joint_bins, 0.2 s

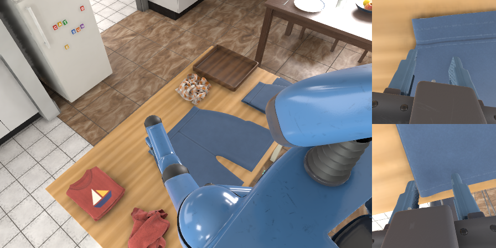R joints -60 -2 108 0 -106 46, 252 75 48, 0 -1 -100, 23 -97 1, 51. L joints -12 42 42 0 -84 15, 651 97 48, 0 -1 -100, 6 -100 1, 50. Torso joints 742. Base. Camera -35 335 1213, 52 -30 -80, -54 -84 -2

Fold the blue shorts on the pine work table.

128 128 130 128 126 128 138 128 128 131 128 126 128 137 120 128 128 128
